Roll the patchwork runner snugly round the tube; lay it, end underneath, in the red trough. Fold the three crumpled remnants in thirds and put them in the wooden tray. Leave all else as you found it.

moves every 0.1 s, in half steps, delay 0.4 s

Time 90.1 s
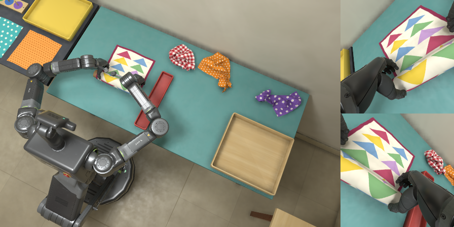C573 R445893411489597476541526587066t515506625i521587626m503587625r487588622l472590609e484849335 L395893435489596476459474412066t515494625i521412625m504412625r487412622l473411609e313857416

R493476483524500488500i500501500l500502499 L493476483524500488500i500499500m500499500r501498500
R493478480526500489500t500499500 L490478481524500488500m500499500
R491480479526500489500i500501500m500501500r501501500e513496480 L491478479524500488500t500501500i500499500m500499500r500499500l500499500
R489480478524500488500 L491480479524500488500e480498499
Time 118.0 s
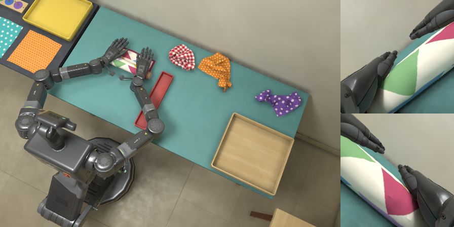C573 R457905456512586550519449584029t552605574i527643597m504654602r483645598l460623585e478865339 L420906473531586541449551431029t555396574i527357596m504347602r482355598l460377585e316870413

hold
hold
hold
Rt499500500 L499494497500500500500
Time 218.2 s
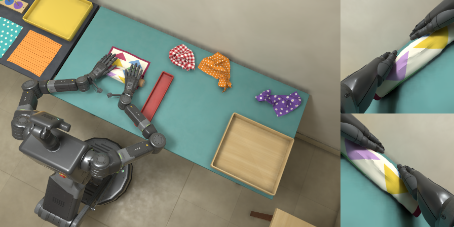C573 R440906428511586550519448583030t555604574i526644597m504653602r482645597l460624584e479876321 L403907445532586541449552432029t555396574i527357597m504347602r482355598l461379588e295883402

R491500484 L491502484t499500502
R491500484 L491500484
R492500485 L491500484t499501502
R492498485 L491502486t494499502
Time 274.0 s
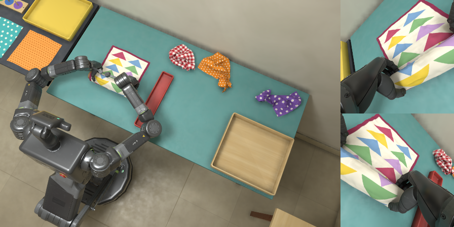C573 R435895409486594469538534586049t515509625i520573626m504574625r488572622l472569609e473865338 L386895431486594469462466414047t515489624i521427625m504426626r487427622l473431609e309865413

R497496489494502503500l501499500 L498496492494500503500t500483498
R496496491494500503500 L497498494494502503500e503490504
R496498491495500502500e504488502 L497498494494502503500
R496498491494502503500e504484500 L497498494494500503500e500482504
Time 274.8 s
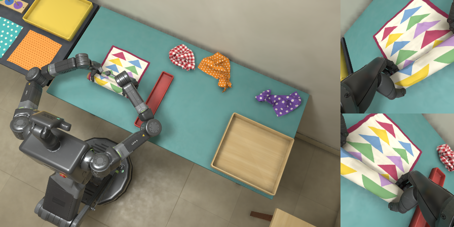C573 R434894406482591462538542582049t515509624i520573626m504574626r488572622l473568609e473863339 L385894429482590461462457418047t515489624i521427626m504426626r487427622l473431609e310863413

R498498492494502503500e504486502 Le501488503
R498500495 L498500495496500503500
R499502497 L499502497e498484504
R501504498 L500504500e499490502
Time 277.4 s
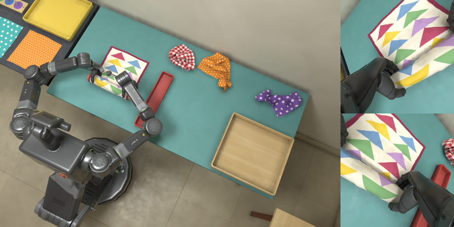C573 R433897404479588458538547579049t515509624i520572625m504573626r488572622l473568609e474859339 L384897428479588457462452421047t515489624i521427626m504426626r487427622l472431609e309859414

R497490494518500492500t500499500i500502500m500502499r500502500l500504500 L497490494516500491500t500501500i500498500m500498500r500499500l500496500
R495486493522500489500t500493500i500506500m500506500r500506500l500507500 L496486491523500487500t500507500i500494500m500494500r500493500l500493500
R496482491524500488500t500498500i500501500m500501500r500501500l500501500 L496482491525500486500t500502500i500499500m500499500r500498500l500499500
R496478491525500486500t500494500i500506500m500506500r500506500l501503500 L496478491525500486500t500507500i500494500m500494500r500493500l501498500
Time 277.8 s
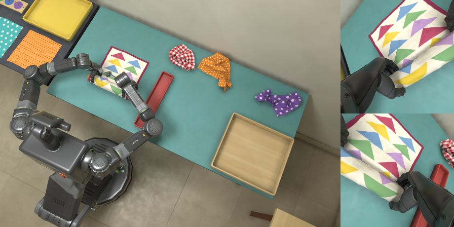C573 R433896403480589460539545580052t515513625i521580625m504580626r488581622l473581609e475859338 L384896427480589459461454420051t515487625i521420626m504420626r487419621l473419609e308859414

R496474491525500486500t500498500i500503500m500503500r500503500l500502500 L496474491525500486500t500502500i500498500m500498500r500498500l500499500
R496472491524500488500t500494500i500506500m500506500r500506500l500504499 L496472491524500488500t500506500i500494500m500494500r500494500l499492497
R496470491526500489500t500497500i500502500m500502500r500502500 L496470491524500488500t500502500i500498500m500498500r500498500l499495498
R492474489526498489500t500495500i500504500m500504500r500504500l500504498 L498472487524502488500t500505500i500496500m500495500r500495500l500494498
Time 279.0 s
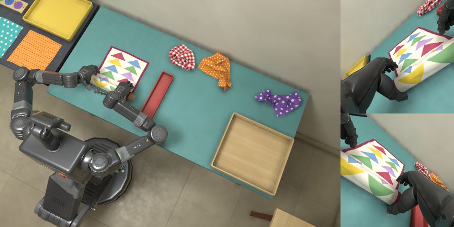C573 R430886400502600508539491592083t515498625i521595625m504596625r488596622l473596607e482859329 L384886422505600507452508413082t515502624i522405626m504405626r487405622l472405607e294860412

R483496486524488490500m500503500r500503500 L500496475521510486500
R483496486522490493500t501496499i500503499m500504500r500504500l499503498 L501496478518508487500t500504499i500496499m500496500r501496500l499496498
R484496487519490494500t501498500i500501500m500502500r500501500l499504498 L500496479517508489500t500501500i500499500m500499500r501499500l500499500
R488498489514492494500t500498499i500502500m500503500r500502500l499505497 L501496485514506491500t500503499i500498499m500497500r500498500l500498499
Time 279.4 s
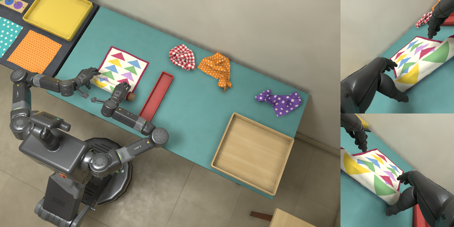C573 R426885398507597525530474592094t515493624i521601625m504601625r487602622l472600604e483860326 L385885418515597521448526419093t515507624i521399626m504399626r487399622l473402605e290862410

R492498494511494497500 L499498488510504494500i500499500
R496498495
R499498497503500499500t500499500 L499498497
hold
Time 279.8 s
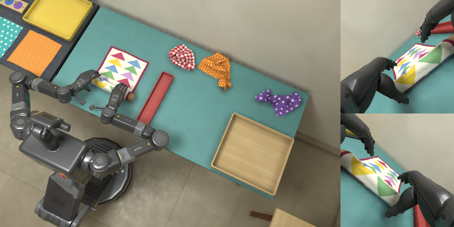C573 R423884396509591539522460589096t515489623i521605624m504605625r487605622l472601604e484863322 L385885415524591532446540426096t515510623i521396625m504396625r488395622l472397603e287865408

hold
hold
hold
hold
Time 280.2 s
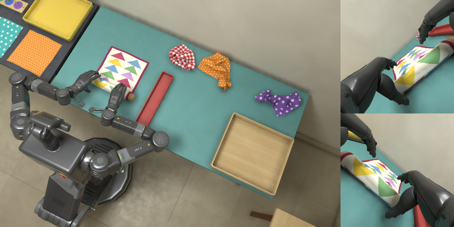C573 R422884396510590543520456587096t515488623i521605625m504607625r487607622l472601604e484865321 L385884414526590535446544428096t515512623i521394624m504393625r487394622l472395602e286866408

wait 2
Lt505498501i500498499
Lt533477502i501492497m500492499r500497499
Lt556446490i503477487m500479495r499488496l497496498
Lt552421470i505471480m501465486r497479491l494491493
Lt515413454i504474479m501466481r496470481l490484486
Lt484434461m500481487l491485485
Lt480467480i501493492m500491492l494490489
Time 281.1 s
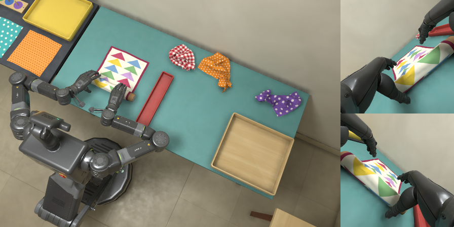C573 R422884396510590543520456587096t515488623i521605625m504607625r487607622l472601604e484865321 L385884414526590535446544428096t526507625i521391623m504391625r487393622l472395602e286866408

Lt489489494m500495495r499493493
Lt493496499m500496496l499497496
Rt505503501i500504499
Rt533524502i501509496m500508499r500503499l499504498
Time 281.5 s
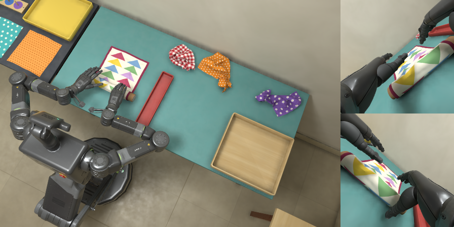C573 R422884396510590543520456587096t515488623i521605625m504607625r487607622l472601604e484865321 L385884414526590535446544428038t571409581i526359600m504352607r483362605l463382591e286866408

Rt556554489i503523487m500521495r499512496l498503498 Lr500500499
Rt552579469i504529481m501532488r497527486l494510493 Lt501500500
Rt514586454i504526479m501530484r496530480l491515488
Rt486563463m501520487r497519486l491515487 Lt499500500
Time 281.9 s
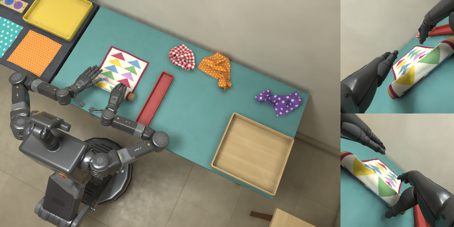C573 R422884396510590543520456587096t516489623i521606624m504607625r487607622l472601604e484865321 L385884414526590535446544428030t557397575i527357597m504347602r483355598l461380589e286866408

Rt479533480m500513489r498510491 Lt497499500
Rt490511493i501503496m500508492r499506494
Rt492505498l499502497 Lt499499500r500500501
R499502497m500502498l499502497 L499502497t501500500
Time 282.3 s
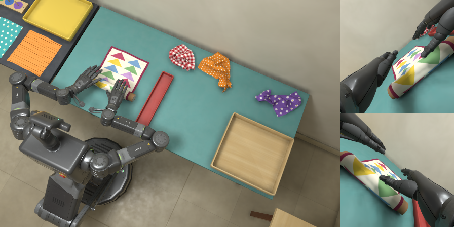C573 R422884396510590543520456587054t579569595i525636605m504639614r485633609l466612597e484865321 L385884414526590535446544428030t557397575i527357597m504347602r483355597l461380589e286866408

R497508496 L498508495
R497516494 L498516495t499500500
R495522493 L498522492t500500499r500500499e493508496
R496526491t501500500 L496526491
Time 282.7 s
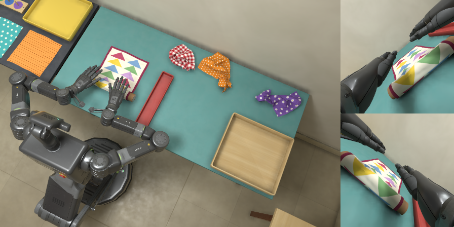C573 R422884396510590543520456587031t560602575i527643597m504653602r483644598l461621588e484865321 L385884414526590535446544428029t555396575i527357597m504347602r483355597l461380588e286866408

R496530491e500510491 L496528491t501500500r500500499
R496530491t499500500 L496530491
R496528491t497501500 L496530491
R496528491 L496530491
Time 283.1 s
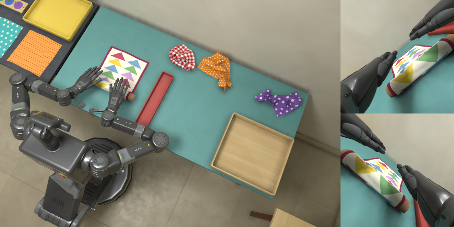C573 R422887395510590543520456587030t555604575i527643597m504654602r483645598l460622586e484867320 L385887413526590535446544428029t555396574i527357597m504347602r483355598l461379588e285867407

R497526494t499501500 L497526494t501500500
R498522495t501500500 L498522495
R497518496 L498518495t499500500
R497518496t501500500 L500518496t497499500
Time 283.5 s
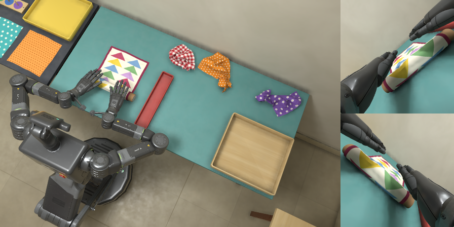C573 R421893394510590543520456587030t556604575i527643597m504654602r483645598l460622586e484869319 L384894412526590535446544428029t556396574i527357597m504347602r483355597l461379588e284870405

R499518497t502499500 L499516497t496499500
R499518497t499500500 L499516497t499500500
R499516497500498500500 L497516496l499498497
R497514496t499500500 L499516497
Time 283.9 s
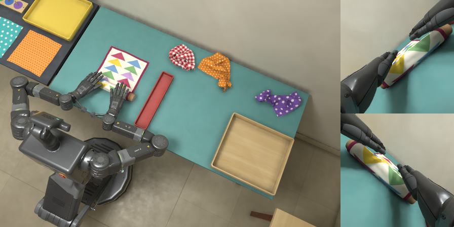C573 R421899393510590543520456587029t555604575i527643597m504654602r483645598l460622586e483872317 L384899411526590535446544428029t557397574i527357597m504347602r483355597l461379588e283873403

R499514497 L498514499t501500500e498502499
R499510497t501500500 L499512497e497500501
R501508498 L499508497
R499504497
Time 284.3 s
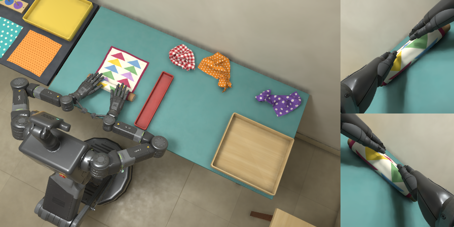C573 R421902393510590543520456587029t555604575i527643597m504654602r483645598l460622586e483874316 L384902410526590535446544428029t554396574i527357597m504347602r483355597l461379588e283875402

L499500497
Rt501500500
hold
Rt499500500
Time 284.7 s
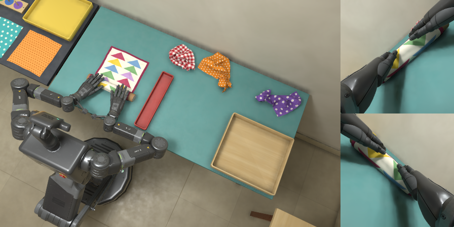C573 R420905392510590543520456588030t556604575i527643597m504654602r483645598l460622586e482875315 L384905410526590535446544428029t556396574i527357597m504347602r483355597l460379588e282876402

Rt497501500
R501500498 L498502499
R501502498500502500500t499501500 L498504499
R501504498t501500500 L501508498
R498502499 L501506498
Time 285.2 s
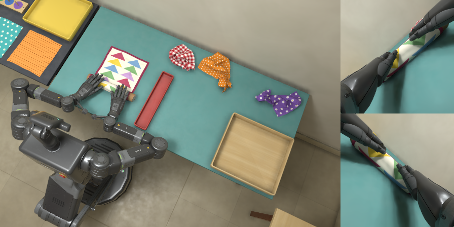C573 R420905392510590543520456588030t557603574i527643597m504654602r483645598l460622586e482876315 L384905410526590535446544428029t556396574i527357597m504347602r483355597l460379588e282876402

R500502500t501500500 L499508497l500497497
R500502500t501499500 Ll500497496
Rt499500500
Rt497501500 L500498500l500498496
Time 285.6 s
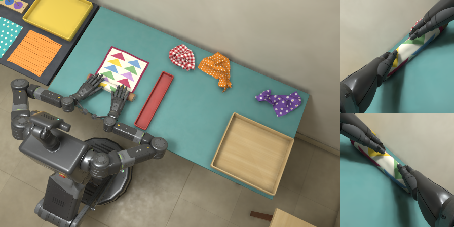C573 R421906392510590543520456588029t555604574i527643597m504654602r483645598l460622586e482876314 L384906410526590535446544428029t556396574i527357597m504347602r483355597l460379587e282876401

R499498497t494502500 L500500500
Rt498501500 Ll500499496
R499500497t502499500
Rt503499500 Ll500501500
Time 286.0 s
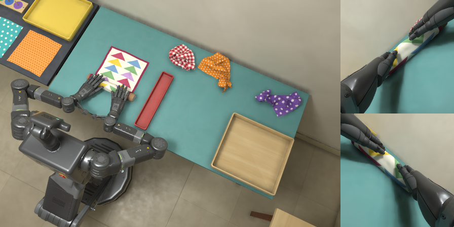C573 R421907392510590543520456588030t556603574i527643597m504654602r483645598l460622586e482876314 L384907410526590535446544428029t556396574i527357597m504347602r483355597l460376584e282877401

L499500497l500502503
hold
Ll500502503
hold
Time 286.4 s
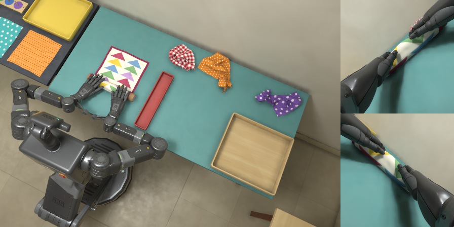C573 R421907392510590543520456587029t554604574i527643597m504654602r483645598l460623585e482876314 L384908410526590535446544428029t556396574i527356596m504347602r483355597l460375581e282877401

Li500500501
Ll500502503
hold
R500500500 L500500500i500502503l501502503
R501500503 L501502503l501502503
R503500506 L502502508i501503503
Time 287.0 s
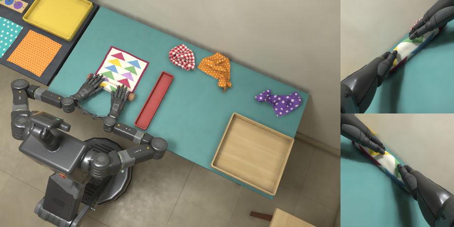C573 R421907392510590543520456588030t555604574i527643597m504654602r483645598l460623585e482876314 L384908410526590535446544428029t556396574i527356596m504347602r483355597l460376583e282877401

R506500510 L505502512i501502502
R507500513 L507502513
R508500515 L507504513i500502501
R506498514 L506504514i500502500
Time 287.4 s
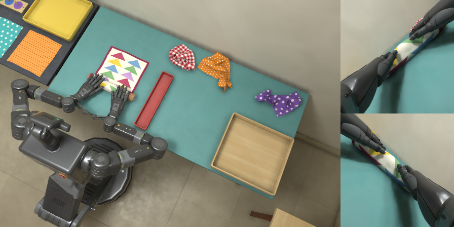C573 R421907392510590543520456587030t555604574i527643597m504654602r483645598l460623585e482877314 L384907410527590536446544429030t556396574i526355596m504347602r483355597l460377585e282877401

R507498513 L506502514l500500499
R507500513 L507500513i500501498
R507500513 L507498513i500499499
R507498513 L507498513i500500501
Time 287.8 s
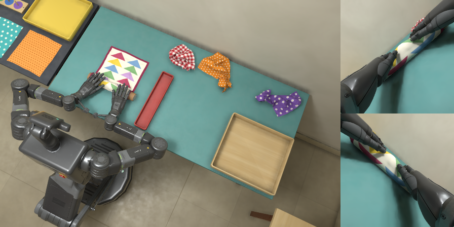C573 R422908395510590543520456588030t555604574i527643597m504654602r483645598l460623585e482876315 L385907413527589536446545428029t556396574i527356597m504347602r483355597l460378587e283876402

R507500513 L507498513l500499499
R506500514 L507500513i500500501
R506500514 L506500514i500499499
R507500513 L506502514t500501501i500499499
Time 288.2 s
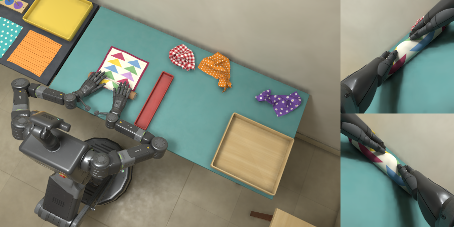C573 R423908398510590543520456587029t555604574i527643597m504654602r483645598l460623585e482876315 L386908416526590535446544428028t556396574i527358596m504347602r483355597l461378586e283876402

R509502514 L506502514t500501502
R509502514t500499502 L507502513
R509502514 L509502514
R508502515 L508502515t500502503
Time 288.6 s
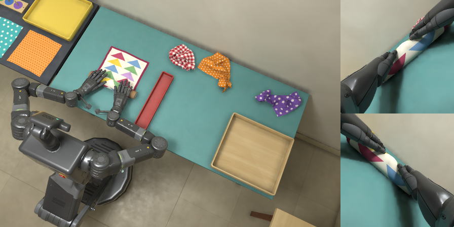C573 R425908401510590543520456587029t555605573i527643597m504654602r483645598l460623585e482875315 L388907419527590535446544428028t555395573i527358598m504347602r483355597l461377585e284876402

R508504515t500498503 L505504516
R506504514 L506504514
R507502513t500498504 L506504514t500502504
R507502513 L506504514
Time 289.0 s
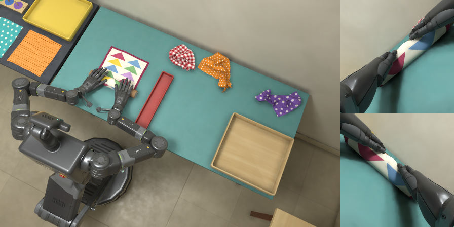C573 R426907404510589544520455587029t556605573i527643597m504654602r483645598l460623585e482875316 L389907421527590535446544428028t555395573i527357597m504347602r483355597l461377585e285875403

R509504514t501498503 L504504514
R509504514t501498503 L504504514t500503504
R509504514 L506504514t501503504
R507502513t501498503 L504504514t501502503
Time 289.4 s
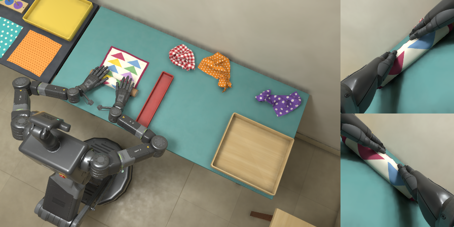C573 R427907407509589544521455587029t555605574i527643597m504654602r483645598l460623585e482874317 L391907425527590535446544428028t555395573i527357597m504347602r483355597l461377585e286875404

R507502513t502497503 L504504514
R507502513 L506504514
R509504514t500499502 L506502514
R507504513t501499501 L506502514t501502502
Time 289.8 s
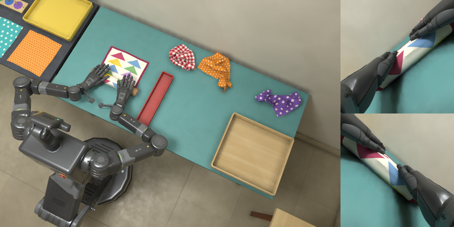C573 R429907410509589544521455587030t556604575i527643597m504654602r483645598l460623585e482874318 L392907428527590535446544428029t555396575i527357597m504347602r483355597l461377585e287875404

R507502513 L506504514
R507502513t500500501 L506504514t500501501
R507502513 L505502512
R507502513498500499500 L507502513t500500501
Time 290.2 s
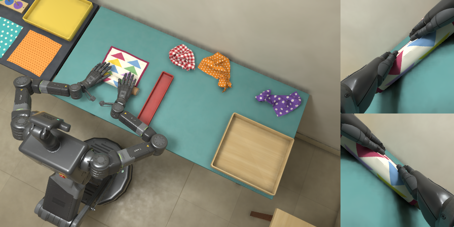C573 R430906413509590544521455587031t556603576i527643597m504654602r483645598l460623585e482873319 L393906430527590535446544428030t557397575i527357597m504347602r483355597l461377585e288874405

R507500513t499500500 L507502513
R507500513 L507502513
R507500513 L504500514t499500500
R507500513t501500500 L505500512t499500500
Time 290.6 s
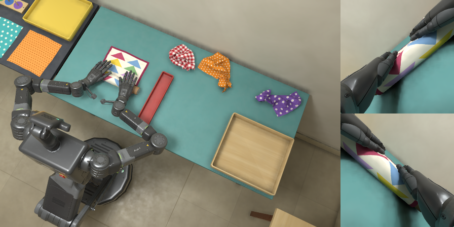C573 R432906416509590543521456587031t557603576i527643597m504654602r483645598l460623585e481873320 L395906434527590535446544428030t555397575i527357597m504347602r483355597l461377585e289874405

R506500514 L507500513
R506500514 L507500513
R507498513t499500500 L506500514t501500500
R507498513t501500499 L506500514
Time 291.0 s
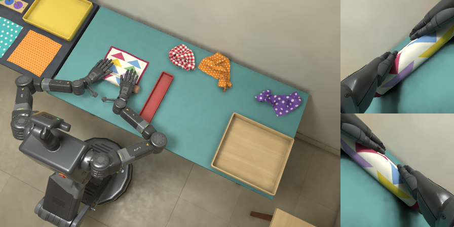C573 R433906418509590543521456588030t555604575i527643597m504654602r483645598l460623585e481872321 L396906436527590535446544428029t556397575i527357597m504347602r483355597l461377585e290874406

R507500513t500500499 L507500513
R506500514 L507500513
R506500514 L506500514t501500500
R507500513 L504500514
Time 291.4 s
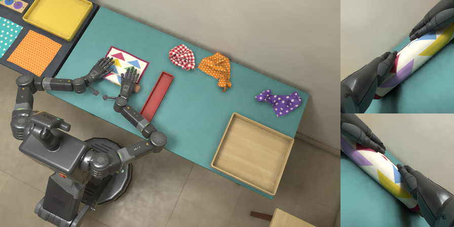C573 R435906421510590543520456588030t556604575i527643597m504654602r483645598l460623585e481872322 L397906439526590535446544428029t555396575i527357597m504347602r483355597l461377585e292873406

R507500513t501500501 L504500514t499500500
R507500513 L506502514t497499500
R506500514 L506502514
R509500514 L506500514
